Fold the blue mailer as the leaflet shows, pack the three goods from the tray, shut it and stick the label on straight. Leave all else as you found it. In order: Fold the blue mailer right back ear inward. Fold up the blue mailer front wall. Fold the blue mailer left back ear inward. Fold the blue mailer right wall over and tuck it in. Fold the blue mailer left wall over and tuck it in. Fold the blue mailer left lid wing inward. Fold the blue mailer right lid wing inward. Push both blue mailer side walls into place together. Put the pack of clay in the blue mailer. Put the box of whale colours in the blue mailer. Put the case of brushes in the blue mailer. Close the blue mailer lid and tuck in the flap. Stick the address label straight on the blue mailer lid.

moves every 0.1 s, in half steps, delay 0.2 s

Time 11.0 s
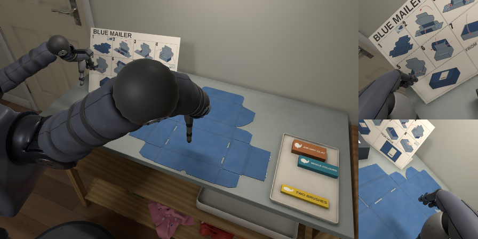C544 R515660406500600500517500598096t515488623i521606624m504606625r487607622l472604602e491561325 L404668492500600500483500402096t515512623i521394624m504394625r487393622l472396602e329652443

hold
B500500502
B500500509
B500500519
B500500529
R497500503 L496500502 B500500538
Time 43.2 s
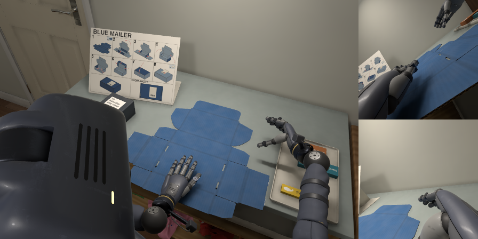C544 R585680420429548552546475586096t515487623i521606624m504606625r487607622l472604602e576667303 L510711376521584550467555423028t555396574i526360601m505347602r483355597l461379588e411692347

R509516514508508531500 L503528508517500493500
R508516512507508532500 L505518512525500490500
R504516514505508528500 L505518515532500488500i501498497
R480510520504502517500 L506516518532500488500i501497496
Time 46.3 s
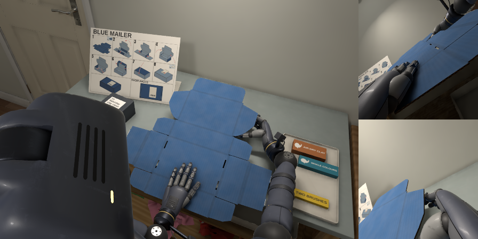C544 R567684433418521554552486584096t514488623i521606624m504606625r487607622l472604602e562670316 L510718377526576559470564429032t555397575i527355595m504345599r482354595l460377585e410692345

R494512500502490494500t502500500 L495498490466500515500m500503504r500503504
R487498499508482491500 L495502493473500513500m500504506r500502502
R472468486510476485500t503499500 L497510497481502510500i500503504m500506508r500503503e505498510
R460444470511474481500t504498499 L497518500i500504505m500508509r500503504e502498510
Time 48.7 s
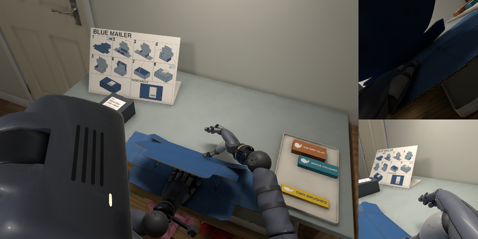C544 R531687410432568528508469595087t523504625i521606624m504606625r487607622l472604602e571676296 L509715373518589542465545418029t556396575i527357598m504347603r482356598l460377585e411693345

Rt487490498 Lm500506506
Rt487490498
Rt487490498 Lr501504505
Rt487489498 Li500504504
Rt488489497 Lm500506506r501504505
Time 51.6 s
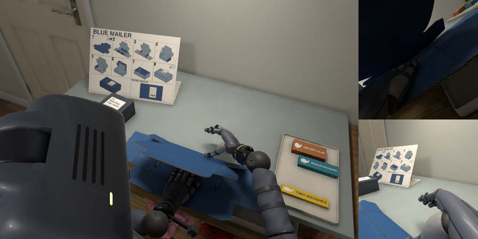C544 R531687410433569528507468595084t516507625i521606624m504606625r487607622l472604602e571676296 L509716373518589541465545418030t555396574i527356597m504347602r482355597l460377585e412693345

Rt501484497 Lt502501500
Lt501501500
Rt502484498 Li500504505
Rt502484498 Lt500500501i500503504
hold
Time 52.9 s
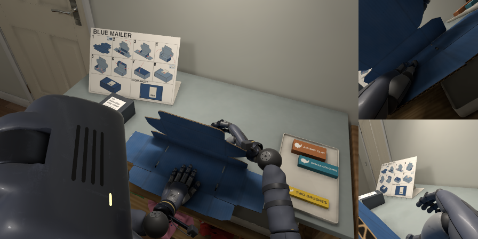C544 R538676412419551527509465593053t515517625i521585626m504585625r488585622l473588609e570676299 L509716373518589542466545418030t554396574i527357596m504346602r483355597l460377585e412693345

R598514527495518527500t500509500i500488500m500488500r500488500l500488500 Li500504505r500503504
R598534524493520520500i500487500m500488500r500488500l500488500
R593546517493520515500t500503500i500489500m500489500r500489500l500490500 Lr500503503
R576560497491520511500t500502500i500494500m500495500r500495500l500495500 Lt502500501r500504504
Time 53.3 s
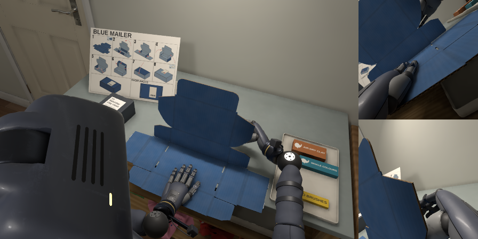C544 R558678417413535536526471592027t515528625i521571626m504571625r488571622l473573609e568674304 L509716373518589542466545418030t554396574i527356597m504346602r482354597l460377585e411693345

R554556475492518506500m500499500r500496500l500497500 Lr501504505
R521532455495510503500t501509497i500495498m500499499 Lt502501501r500503503
R492504445495504503500t500502499i500498499e516522427
R471498445492502506500t500499500i500499500m500498500 Lr501503503
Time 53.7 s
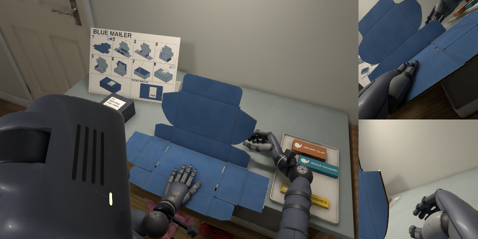C544 R569687412416532544538477590018t515531624i521564625m504566625r488564622l473566609e569677298 L509716373518589542466546418030t556396574i527357597m504347602r482355598l460377585e412693345

R460504449489502509500 Lm501506506
R451504462489504509500i500501501 Lt500500501r501503502
R446498477489504509500t500497501 Lr501503502
R444496494488502511500 Lt501500500i501504504r501503502
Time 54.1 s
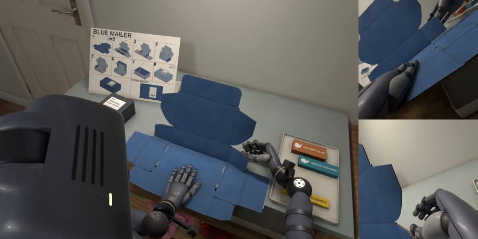C544 R561687401416531544542486590017t515532624i521563625m504564625r488563622l473566609e571680282 L509716373518589542466546418030t555396575i527357597m504347602r482355598l460377585e412693345

R449500506488502511500 Lr501503501
R458502511490502512500t501496501 Lt501501500r501502500
R461502514491500511500t503491502 Lt502501500i501504504r501501499
R464500517492500509500t504487503 Lt501501501r502503501l501501501
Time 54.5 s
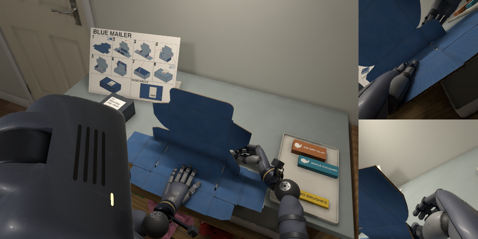C544 R553686401415528544545496589009t512540622i521563626m504564625r488563622l473566609e572680279 L509716373518589542466546418030t555396574i525356596m503346601r481355597l460377585e411693345

R467500517493498508500t504483504 Li503504505m504507507r502499498l501501501
R469502518493498508500t505480505 Li504505505m505508508r502502503l501501500
R469506518492498506500t505478505 Li504505506m506508508l501500500
R471506515492500506500t504476505 Lt502501501i505506506l501501501
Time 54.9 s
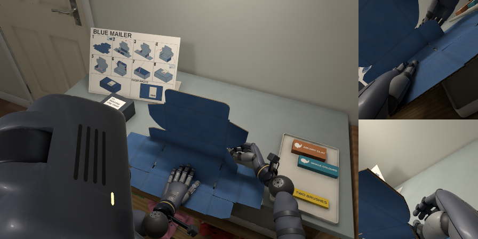C544 R549685403413525543545503589007t514541621i521563626m504564625r488563622l473566609e572679282 L508716373518589542468546417031t555396574i524355595m501345600r482354594l460377584e411693344

R475506513495500506500t503476505 Li505506507m507508509r502503504
R478508513495498506500t503476504 Lm508508509r502504505
R477510512t503476504 Li505507507m508509509
R477510512t501477503e499498510 Lt503501500i505507507m508509510r502504505
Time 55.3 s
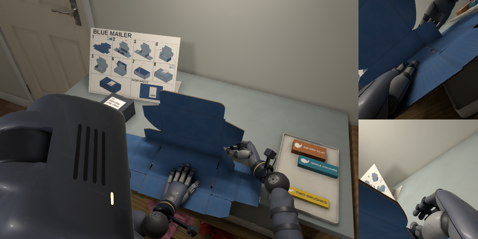C544 R547685406412522542545509589014t517534624i521563626m504564625r488563622l473566609e572679284 L508716373518589543468546417031t556396575i525355595m502345600r482354595l460377584e411693344

R481510510497500500500t500477502e499498507 Lt502501500i505507507r502504505l500501502
R482510508t498478502e496502507 Lm507510510r502502503
R483510507t497479501e495504506 Lt502501500i505507508m507510510r502503504
R486510504t496481501 Lt501501501m507510510r502504505l500502502
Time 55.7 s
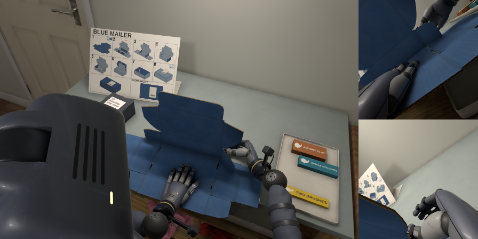C544 R546686408412522542545510589019t519529625i521563626m504564625r488563622l473566609e572679286 L508716373519588543468547418031t556396574i527356596m503346601r482354596l460377585e411693344

Rt495483500 L504522501t500500501m507510510l501503502
Rt495485500 Lr501504505l501502502
Rt495486500 Li503507507m507510510l500501500
R487508499t495486500
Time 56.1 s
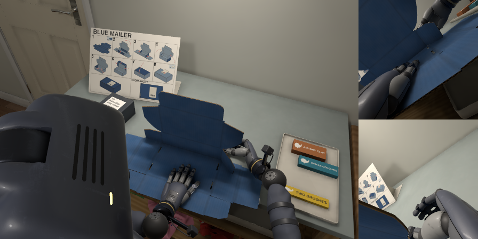C544 R546686408412522542545511589022t517527625i521563626m504564625r488563622l473566609e572679287 L508716373519588543468547418030t557397575i528357597m504347602r483355597l460378586e411693344

Rt495487500 Li503505505
R492508501t495482500i500505500m500504500r500505500l500504500 Lt499500500i503506506l501501502
R503508503t496472498i500513500m500513500r500513500l500512500 Lm507509509l500501501
R520508507t496466497i500516500m500516500r500513500l500516500 Ll501501502
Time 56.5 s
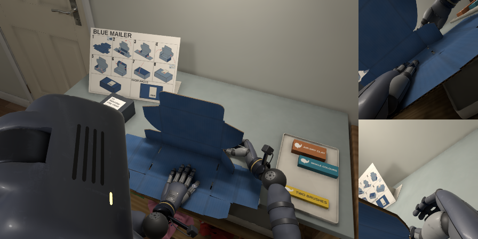C544 R546686408412522542545511589024t515526625i521565626m504566625r488566622l473568609e572678287 L508716373519588543468547418029t556396574i528357597m505347602r483355598l460378586e411693344

R541508514t497467496r500512500 Li502505505r500503503l500500501
R560508520507498495500t500478496r500507500 Lt499499500i500505505l501501501
R573508513524490478500t501488497e467508541 Lt501500500m503508508l500499500
R580508506541482462500t502508501e458508554 Lt499500500i499504504m502507508r499503503
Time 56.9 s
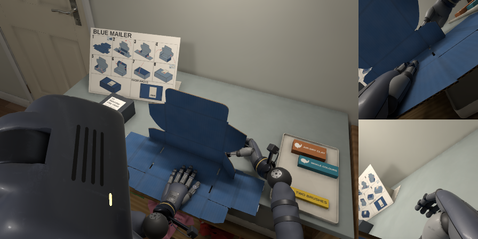C544 R553687410412523541544509589069t512495622i521579626m504580625r488579622l472582609e571678291 L509716373519588543467547418029t555396574i530358598m508348603r483356598l460378586e411693344

R560512501537482466500t502517503e475498547 L499522504t499500500i499504504m501507508
R529506504520490483500t502519503 Li498504504
Lt500500501m500507508r499503503
Lt501501501i497504505m499506507
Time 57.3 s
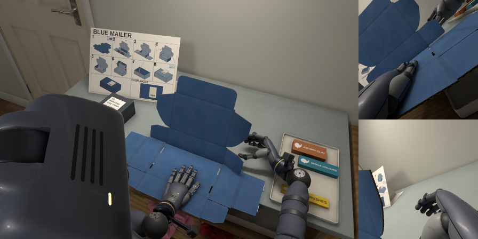C544 R565688411413532538532479592058t514507624i521580626m504580625r487581622l472582609e566678299 L509716373519589542466546418029t554396574i529357597m508347603r483355597l460377585e411693345

Lm499507507
Lt501501500m499508508
R502504504 Li498504504m499507507
R503506505 Lm498506506
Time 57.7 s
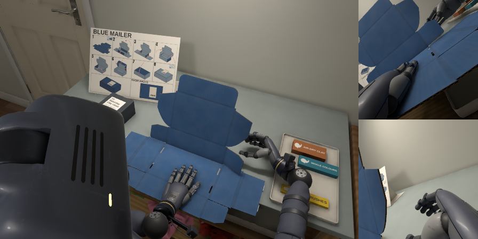C544 R565688411413532538532479592052t515513624i521580626m504580625r487581622l472582609e566678299 L509716373519589542465546418029t554396574i528357597m507347602r482355597l460377585e411693345

R503508505 Lt503501500
R503506505 Li498504504m498507507
Lt504501501m497507507r500503504
Li498504504l500501500
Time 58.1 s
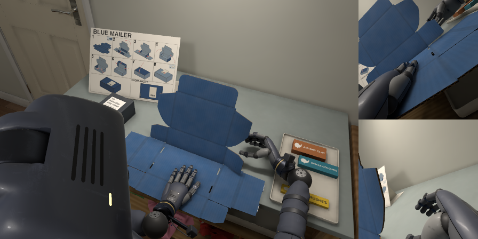C544 R566689411413532538532479592052t515513624i521580626m504580625r487581622l472582609e566678300 L509716373519589542465546418029t554396574i527357597m506347602r482355597l460377585e411693345

Lt501501501i498504505
R505504507 L502522507489498506500t500501501l500500499
R509504514 L508522512m497507507r501503503l499500500
R514502517500498500500 L514520515489496506500
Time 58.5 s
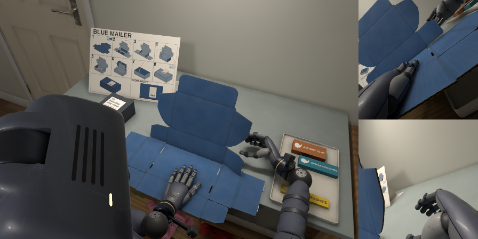C544 R566689411413532538532479592052t515513624i521580626m504580625r487581622l472582609e566678301 L509716373519589542465546418029t555396574i526357597m505347602r481355598l460378585e412693345

R517502520500496500500 L518522516t501500500i499504504r502503503l500500501
R519504521 L521522516489496506500t500500501
R516504522500498500500 L519522514t501501500r503503503
R512502516 L514520512t502501500i501504504l500500499
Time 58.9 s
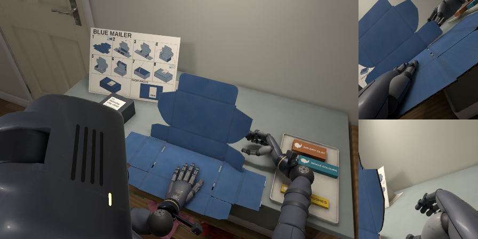C544 R569689415412532536531479593052t515513624i521580626m504580625r487581622l472582609e567673307 L513716375518589542468546417029t555396574i525357597m503347602r480355597l460377585e416693345

R506502508497498500500 Lm500507507r504503504l500499499
Lt502501500l500500499
R504504501500500500500 L502520501i502504504m500507507r504503504l501501501
R503504503 Li502504505m500507507
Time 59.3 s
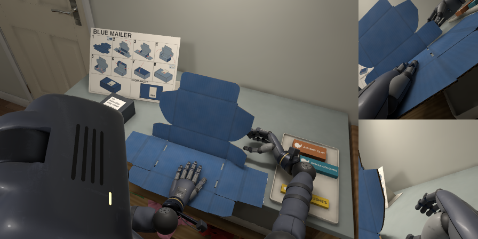C544 R570689417412532535529479593052t515513624i521580626m504580625r487581622l472582609e567670310 L515716376517589542469546417029t555396574i525357597m503347602r482355597l460376584e418693345

L500520503t503501501
R501508490492504493500 L500524503i502504505m501507508
R501518469480512483500 L500526503m501508508
R495520454474516478500 L500530503t500501500i502504504m501507508l500501501
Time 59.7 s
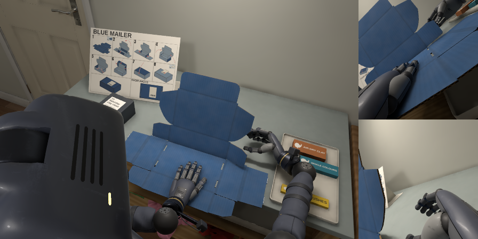C544 R570689416413534536530480593052t515513624i521580626m504580625r487581622l472582609e567672308 L515716377518589542469546417030t556396574i526356597m504347602r483355597l460377585e418693345

R484508454482512487500 Lr502504504
R477496459493506499500 Lt500501501i503504504
R473494464498502506500 Lt503502501l500501502
R469494465496502507500e508510448 Lt504502501
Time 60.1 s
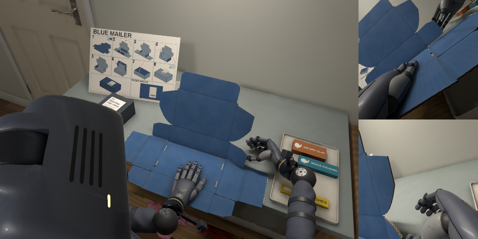C544 R567691406420547538537489592052t515513624i521580626m504580625r487581622l472582609e572677291 L515716377518589543469546417030t554396574i526357597m504346602r483355597l461377585e418693345

R460496473495504509500e505508457 Lt502502501l499501502
R455496485496504510500 Lr501504505l499501501
R455496500497502513500 Lt502501501l499502502
R458496514497500513500t501498500 Lt503502501r501505505l500504504
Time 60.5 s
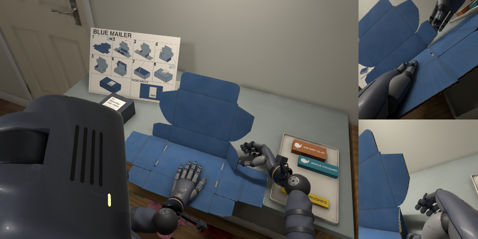C544 R559689399419544539540493591050t514515624i521580626m504580625r487581622l472582609e572680281 L515716377518589543469546417030t553396574i527357597m504346602r483355597l460377585e418693345

R465494525498500514500 Lt497499502l499501501
R472496532498502514500 Lt500501501l499500500
R485500524 L500530500t500500501
Rt502500501i501501500 Lt497500501r501505505l500500499
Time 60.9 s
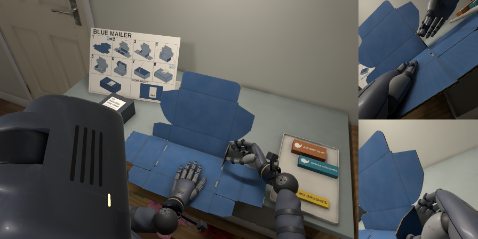C544 R551687403415535540542499591052t514512624i520579625m504580625r487581622l472582609e569681284 L515716377517589543469546417029t553396574i526357597m503347602r482355597l459377586e418693345

R492500506 Lt499500501m502507507l501501500
R492500506502498501500 Lt498500501r502505506l502504503
Rt501501500 Lr502506506l501501499
Ri502502500 Lm503507507
